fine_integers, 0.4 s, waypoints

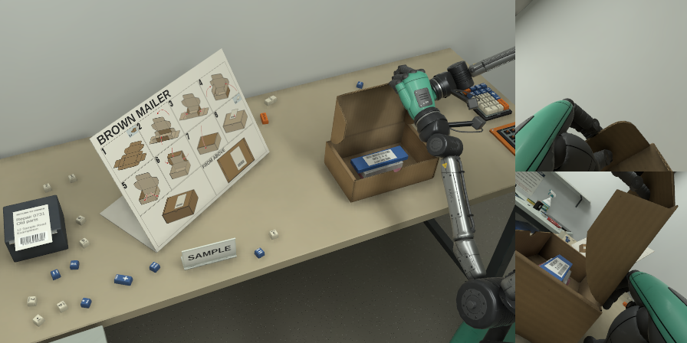R 585 -96 50, 29 50 -82, 42 70 58, 44, tips 15 17 124, 23 76 125, 7 77 125, -10 40 66, -21 39 60. L 560 -34 247, 77 -50 -40, -36 17 -92, 0, tips 15 -37 123, 24 -48 125, 6 -49 123, -10 -43 56, -22 -42 51. Base. Camera 101 1078 1089, 44 -56 -70, -78 -62 0
58457,-9597,5016,7536,27551,8769,4431,1502,1730,12434,2341,7644,12515,658,7677,12525,-1004,4011,6620,-2137,3921,5965,56031,-3412,24717,-11323,19710,-13318,0,1468,-3657,12348,2389,-4816,12481,592,-4898,12318,-1015,-4258,5583,-2213,-4232,5093,0,0,0

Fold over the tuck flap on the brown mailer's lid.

58483,-9628,4983,7529,27546,8760,4467,1490,1790,12453,2440,7644,12547,658,7690,12529,-988,4017,6664,-2060,3923,5929,54743,-2867,22978,-9969,17801,-14937,0,2176,-7703,9940,1739,-2919,11486,406,-3145,11095,-1027,-4278,5570,-2176,-4232,5079,-1,-16,-3
